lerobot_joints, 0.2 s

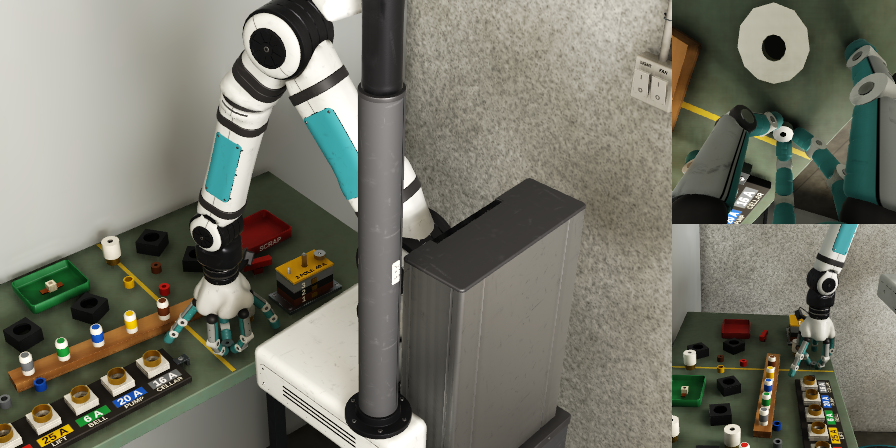R joints -13 26 136 -1 17 -135, 402 82 14, 0 0 -100, -86 51 0, 17, tips 0 -16 146, 90 -29 145, 10 13 146, -10 14 146, -100 -33 140. Torso joints 724. Base. Camera -748 928 1250, 59 -57 -57, -70 -71 -1
{"j1.pos": -13.5, "j2.pos": 26.3, "j3.pos": 136.1, "j4.pos": -0.7, "j5.pos": 17.4, "j6.pos": -135.3, "grip.pos": 10, "thumb_x.pos": 0.0, "thumb_y.pos": -15.6, "thumb_z.pos": 146.1, "index_x.pos": 89.7, "index_y.pos": -28.8, "index_z.pos": 144.9, "middle_x.pos": 9.5, "middle_y.pos": 13.2, "middle_z.pos": 145.5, "ring_x.pos": -9.8, "ring_y.pos": 13.8, "ring_z.pos": 145.9, "little_x.pos": -99.8, "little_y.pos": -32.6, "little_z.pos": 140.0, "t1.pos": 723.9, "forward.pos": 0.0, "left.pos": 0.0, "turn_left.pos": 0.0}

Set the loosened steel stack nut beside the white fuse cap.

{"j1.pos": -13.5, "j2.pos": 26.5, "j3.pos": 136.0, "j4.pos": -0.5, "j5.pos": 17.3, "j6.pos": -135.4, "grip.pos": 1, "thumb_x.pos": 0.0, "thumb_y.pos": -7.6, "thumb_z.pos": 142.1, "index_x.pos": 89.4, "index_y.pos": -28.5, "index_z.pos": 145.1, "middle_x.pos": 5.5, "middle_y.pos": 8.2, "middle_z.pos": 143.5, "ring_x.pos": -5.8, "ring_y.pos": 7.8, "ring_z.pos": 142.9, "little_x.pos": -100.3, "little_y.pos": -32.6, "little_z.pos": 139.8, "t1.pos": 723.8, "forward.pos": 0.0, "left.pos": 0.0, "turn_left.pos": 0.0}
